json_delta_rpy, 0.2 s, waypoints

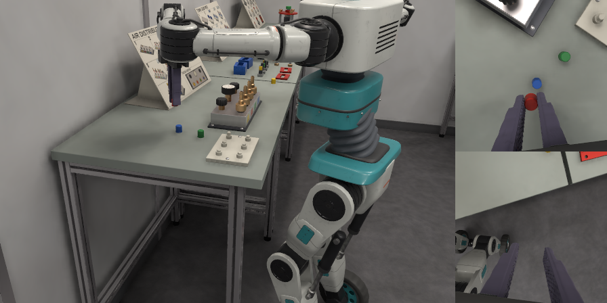R 299 -400 1027, 0 0 -100, -5 -100 0, 40. L 475 263 965, 1 0 -100, -89 46 0, 20. Base. Camera -396 1185 1390, 53 -73 -43, -81 -59 2

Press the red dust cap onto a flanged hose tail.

{"right": {"position": {"x": 0.5, "y": 0.4, "z": 0.6}, "rotation": {"roll": 0.2, "pitch": -0.3, "yaw": 0.0}}, "left": {"position": {"x": -39.0, "y": -85.1, "z": 24.7}, "rotation": {"roll": 0.2, "pitch": 0.0, "yaw": -0.4}, "grip": 0.08}}
